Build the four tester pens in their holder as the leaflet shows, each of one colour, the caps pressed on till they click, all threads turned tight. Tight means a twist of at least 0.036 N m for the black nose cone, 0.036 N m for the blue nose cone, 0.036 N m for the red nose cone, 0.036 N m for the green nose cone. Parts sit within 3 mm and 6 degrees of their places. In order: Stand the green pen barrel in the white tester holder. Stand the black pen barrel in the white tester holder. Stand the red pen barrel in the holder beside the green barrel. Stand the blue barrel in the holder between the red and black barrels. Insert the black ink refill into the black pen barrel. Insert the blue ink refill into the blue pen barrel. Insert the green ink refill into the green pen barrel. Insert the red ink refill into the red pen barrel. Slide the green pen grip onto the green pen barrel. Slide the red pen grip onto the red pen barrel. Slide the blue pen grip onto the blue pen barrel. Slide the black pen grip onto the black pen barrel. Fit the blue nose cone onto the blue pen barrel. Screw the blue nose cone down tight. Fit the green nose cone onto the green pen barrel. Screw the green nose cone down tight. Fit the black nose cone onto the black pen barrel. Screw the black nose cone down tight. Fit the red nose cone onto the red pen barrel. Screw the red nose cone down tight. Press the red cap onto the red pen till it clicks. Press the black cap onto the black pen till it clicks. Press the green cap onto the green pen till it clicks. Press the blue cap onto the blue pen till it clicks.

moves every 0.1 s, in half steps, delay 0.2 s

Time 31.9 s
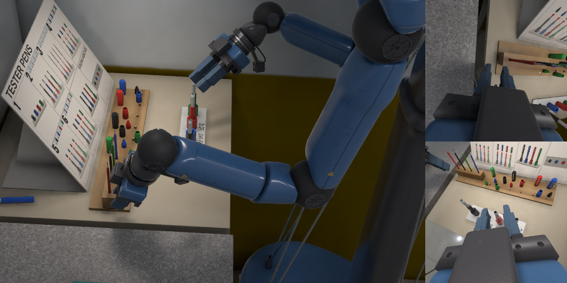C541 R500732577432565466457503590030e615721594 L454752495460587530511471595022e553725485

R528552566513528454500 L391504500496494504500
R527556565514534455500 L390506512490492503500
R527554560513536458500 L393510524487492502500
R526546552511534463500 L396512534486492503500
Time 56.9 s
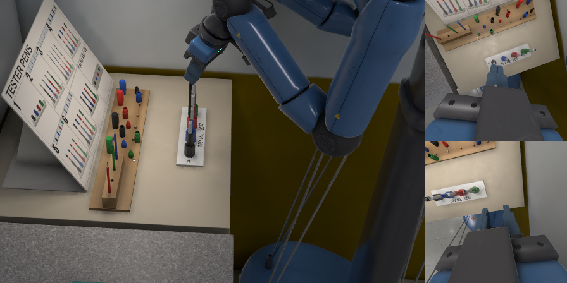C541 R512724603473596501503500600030e601697593 L496708547468593520553500585001e567699495

hold
L499502503
L499504503
L500504500
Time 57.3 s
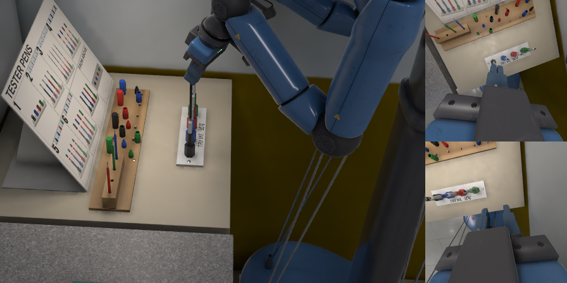C541 R512724603473596501503500600030e601697593 L496709547469593520553499585001e567699495

L500506500
L500508500
L500512500
L500518500
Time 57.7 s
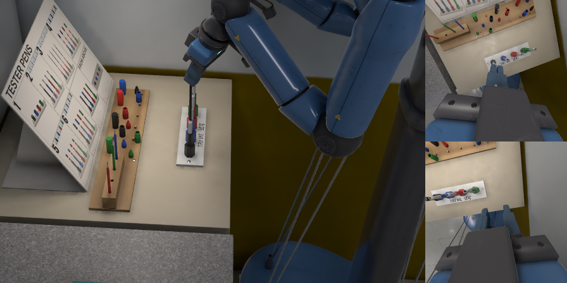C541 R512724603473596501503500600030e601697593 L496710547469593520553499585001e568699494

L502528499
L502540499
L502548499
L500558500
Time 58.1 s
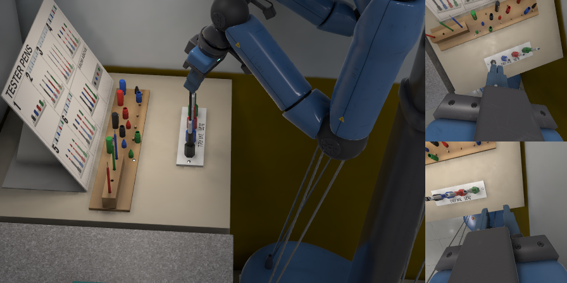C541 R512724603474596501503500600030e601697593 L496715547469593520553499585001e569699493

L500562500
L500558500
L500550500
L502536499
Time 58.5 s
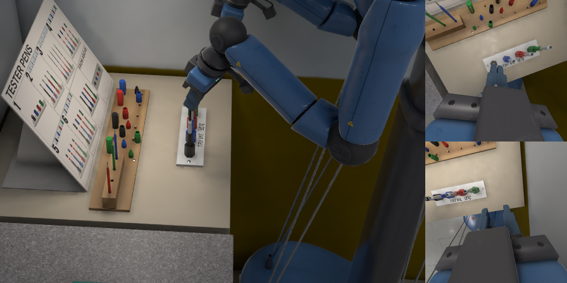C541 R512724603473596501503500600030e601697593 L496729547470593520553499585001e574699490

L502522499
L500510500
L500502500
hold
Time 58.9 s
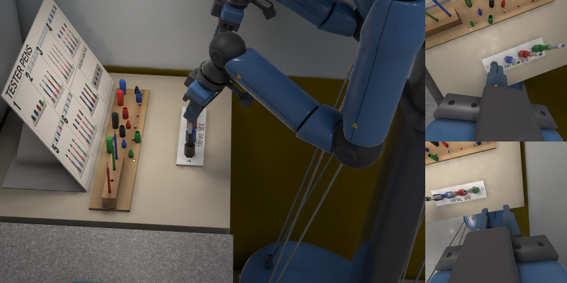C541 R512724603473596501503500600030e601697593 L496736547469593520553499585001e576699488

hold
L500500500500500500515
hold
hold
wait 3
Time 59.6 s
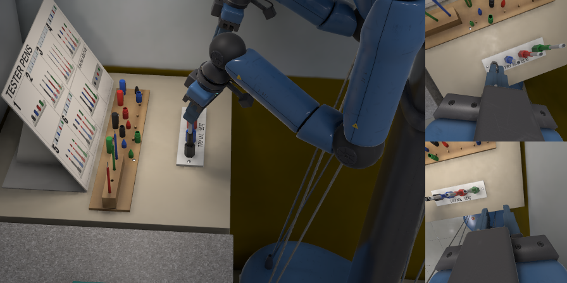C541 R512724603473596501503500600030e601697593 L496736547469593520553499585016e576699488

L500490500
L500476500
L496468500500498500500
L489470496500496500500
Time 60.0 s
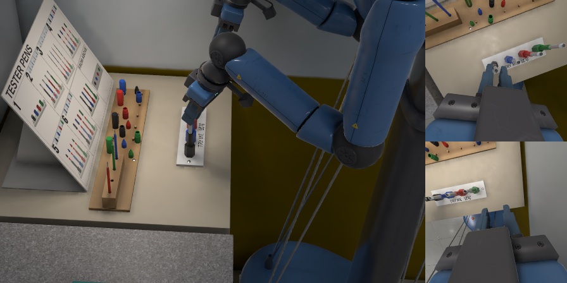C541 R512724603473596501503500600030e601697593 L496734547469593521553499585016e576699488

L472476489500494500500
L449482483500490500500
L428492476500486500500
L407502470498484501500
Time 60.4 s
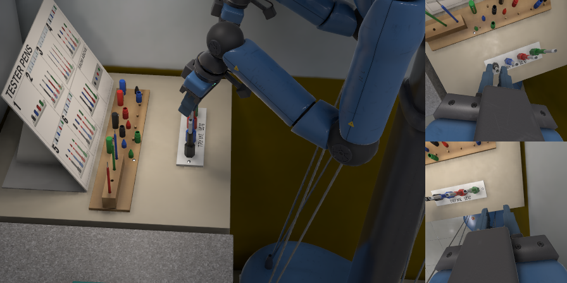C541 R512723603473596501503500600030e601697593 L492728545468593520550499587016e571699491

L399508467498482501500
L401508466498480501500
L412508467499482503500
L429506475501488502500
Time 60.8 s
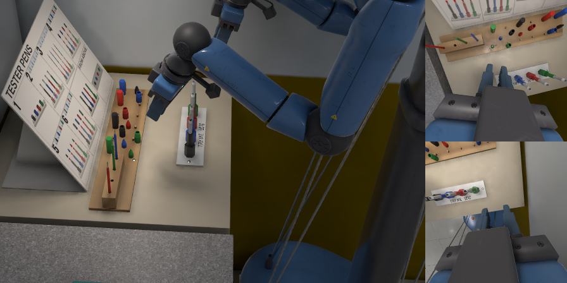C541 R512724603473596501503500600030e601697593 L471729539466593515538499592016e558697497

L448504481500492500500
L465502488498494501500
L479500493
hold
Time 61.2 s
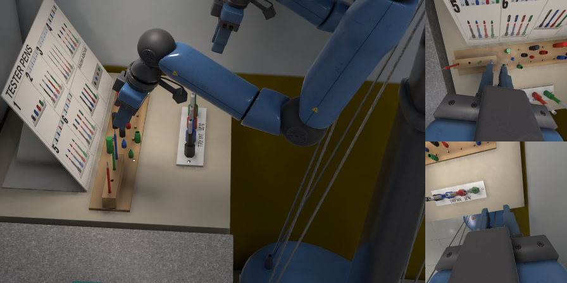C541 R511724603473596501503500600030e601697593 L456731533465593512530499595016e549694498

L500500500
hold
hold
L501508502
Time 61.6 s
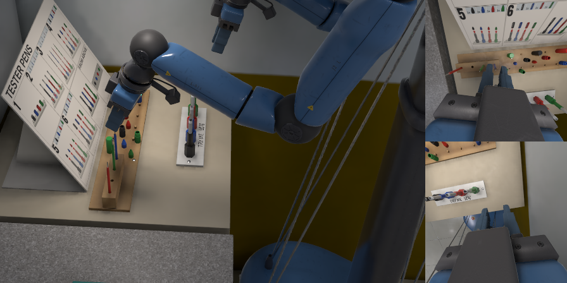C541 R512724603474596501503500600030e601697593 L455731533465593511529500596016e548694499

L501518502
L502524499
L502524499
L500518500
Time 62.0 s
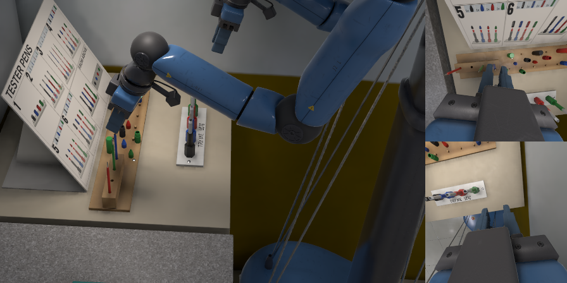C541 R512724603473596501503500600030e601697593 L455733533465593511529500596016e549695498

L500510500
hold
hold
hold
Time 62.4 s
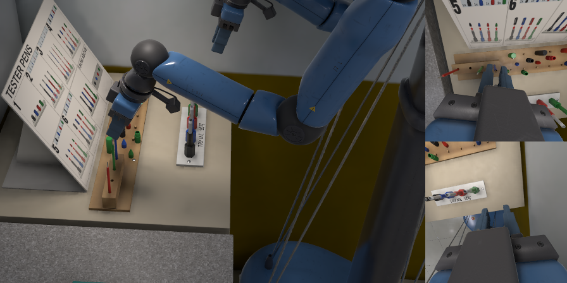C541 R512724603473596501503500600030e601697593 L455737533464593511529500596016e549695498

L500500500500500500484
hold
hold
hold
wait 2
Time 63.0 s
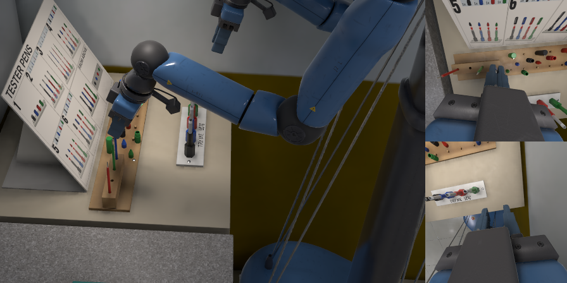C541 R512724603473596501503500600030e601697593 L455737533464593511529500596001e549695498

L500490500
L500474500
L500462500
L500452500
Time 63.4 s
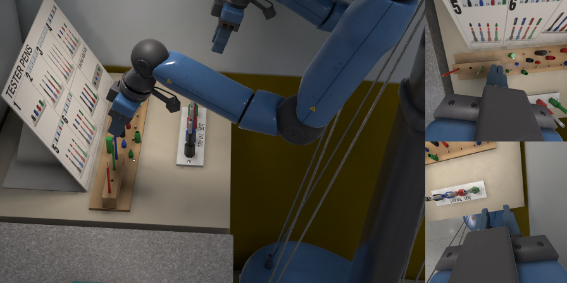C541 R512724603473596501503500600030e601697593 L455735533465593511529500596001e549695498

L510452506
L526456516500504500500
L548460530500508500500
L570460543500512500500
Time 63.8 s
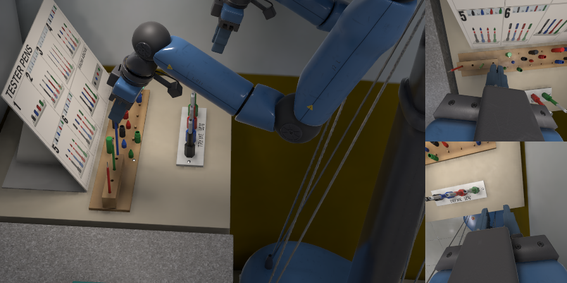C541 R511724603474596501503500600030e601697593 L457724535464593511531500595002e549694499

L584460552500516500500
L587458555502516499500
L588458557502516499500
L590462556500518500500
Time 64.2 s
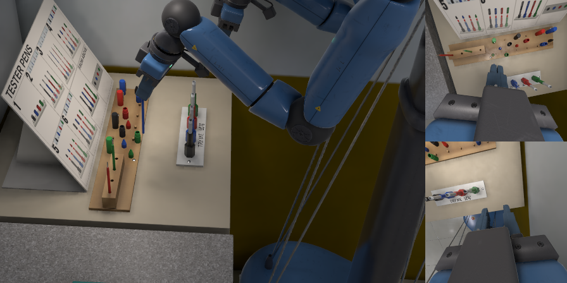C541 R512724603474596501503500600030e601697593 L472716544465593515539500592001e555696500

L582468553499516498500
L569478544499512498500
L552490532500508500500
L530504521502504499500
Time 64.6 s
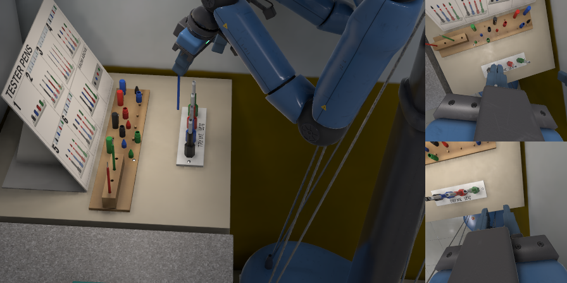C541 R512724603474596501503500600030e601697593 L493708557467593519551500586001e562697501

L513508509
hold
L501502502500502500500
hold
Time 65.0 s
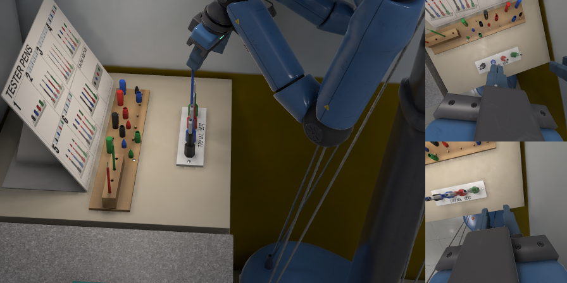C541 R512723603473596501503500600030e601697593 L497708559468593520552500585001e563698500

hold
L502502499
L501504497
L499506498
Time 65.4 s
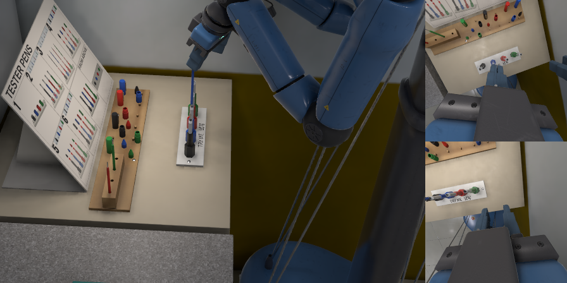C541 R512724603473596501503500600030e601697593 L497709560468593520553500585001e564698500

L500506500
L500508500
L500512500
L500518500
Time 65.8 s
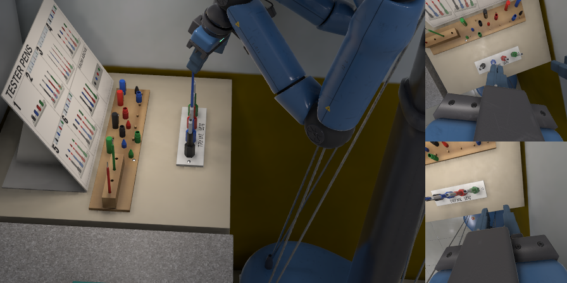C541 R512724603473596501503500600030e601697593 L497710559468593520553500585001e564698500

L500526500
L502538499
L502550499
L500558500
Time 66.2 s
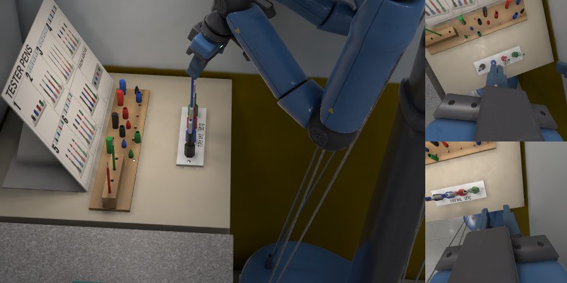C541 R512724603473596501503500600030e601697593 L497717559468593520553500585001e567698497

L500562500
L500558500
L502552499
L502538499
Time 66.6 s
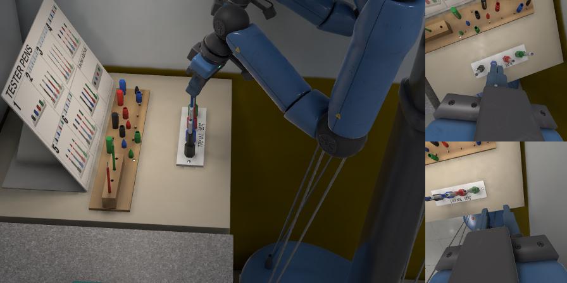C541 R512724603473596501503500600030e601697593 L497729560468593520553500585001e569699495

L500522500
hold
L502502499
hold
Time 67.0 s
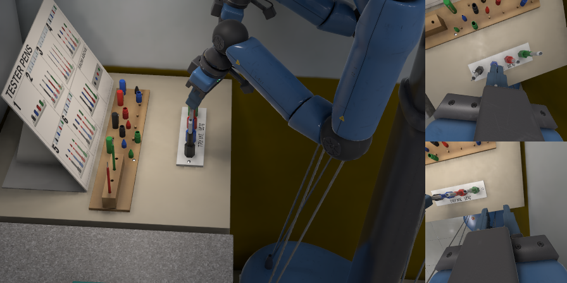C541 R512724603473596501503500600030e601697593 L497736559468593520553500585001e571699493

hold
R513496500500500496500 L500500500500500500515
R530496498501500493500 L502498499
R551506499499500489500 L509488496
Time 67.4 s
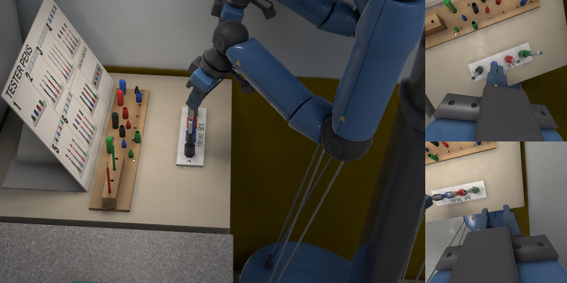C541 R512723603474597501503500600030e601697593 L497736559468592520553500585001e572699493

R571518499499500485500 L515478490
R585528496498500479500 L509474487499498498500
R594534496499500476500 L496472482499496498500
R585530496501500479500 L475470468500494500500
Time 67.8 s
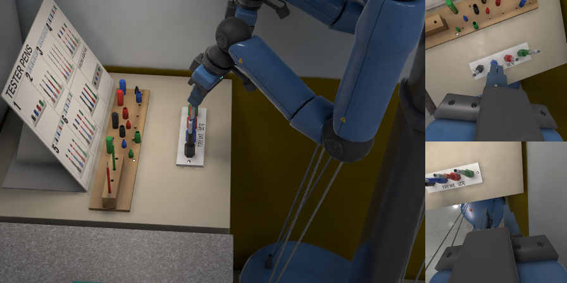C541 R527727603487599500503500600030e610694591 L498733559468592520553500585001e572699492

R569522495501500484500 L453476454500492500500
R545514496499500489500 L426486441498488501500
R522510496499500494500 L398490416495482503500
R487500491502500499500 L492506493501500497500 B500500500
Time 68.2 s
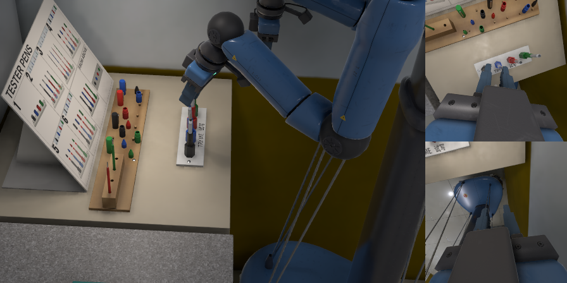C541 R543732603498600500504500600030e619690589 L495728555470593522551496586022e570699493

L550512542506512495508
L521504514
hold
hold
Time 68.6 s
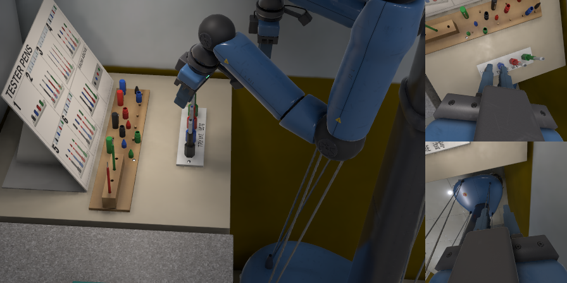C541 R541733601499600501504499600030e620690589 L491729552471593523550494586016e569699493

L494490496498498501491
L475488481500496500500
L454494465500494500500
L438502451498490501500
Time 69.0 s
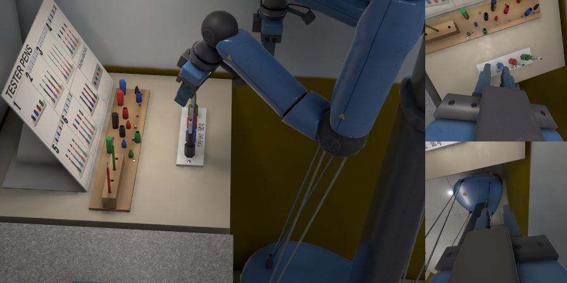C541 R543733603498600500504500600030e621690589 L491726553470593522549496587024e568699494

L427506442496486502500
L421506439496484502500
L418506438497484504500
L418510438496484504500
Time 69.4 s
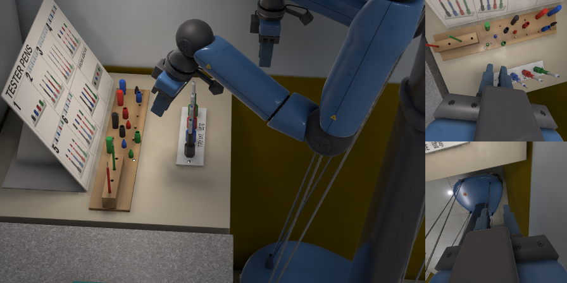C541 R542732602499600500504500600030e620690589 L477728541468593518542497591015e564698495

L428510444496486502500
L442506455498490501500
L461504470498494501500
L478502482498496501500
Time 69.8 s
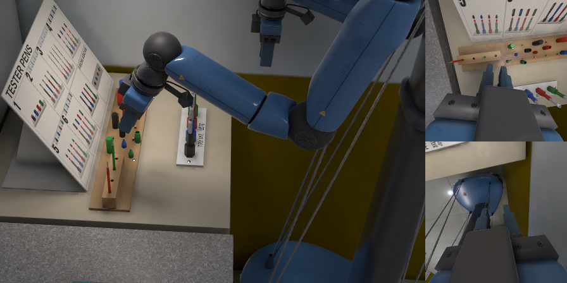C541 R542733603499600500504500600030e621690589 L459730528465593512531499595015e553696496

L492500493
L499498498
hold
hold
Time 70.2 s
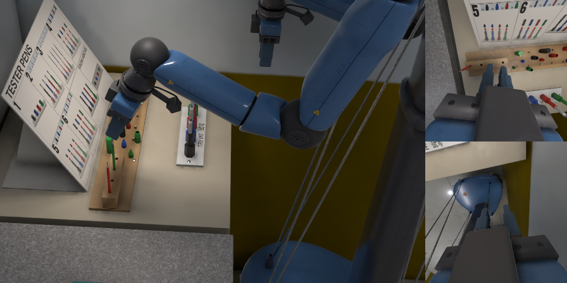C541 R543733603499600500504500600030e620690589 L456730525465593511530500595015e550695496

L496504493
L493506490
L496510493
L499514498
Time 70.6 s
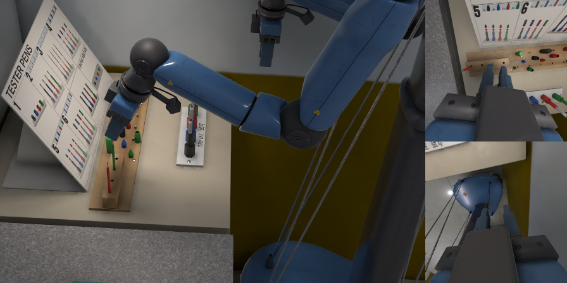C541 R542733602499600500504500600030e620690589 L455731524465593511530500596015e550695496

L500522500
L500524500
L500518500
L502512499
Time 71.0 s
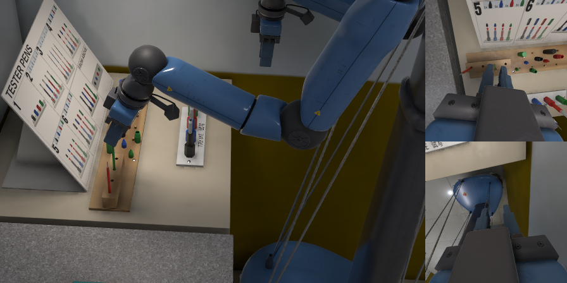C541 R542733602499600500504500600030e620690589 L455734524465593511530500595015e551695496

L500506500
hold
hold
hold
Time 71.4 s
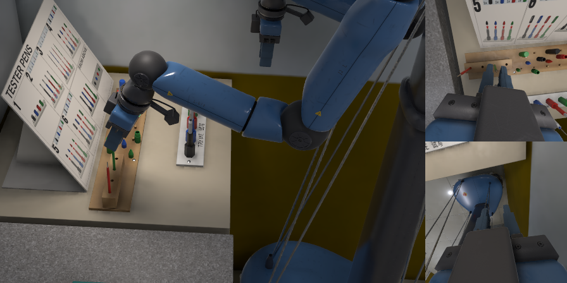C541 R542733602499600500504500600030e620690589 L454737524464593511530500595015e551695495

L501500502500500500485
hold
L502500499
hold
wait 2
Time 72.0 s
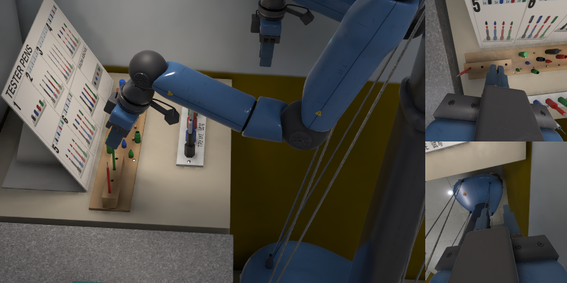C541 R542733602499600500504500600030e620690589 L455737524464593511530500595001e551696495

L500490500
L500474500
L500460500
L500454500
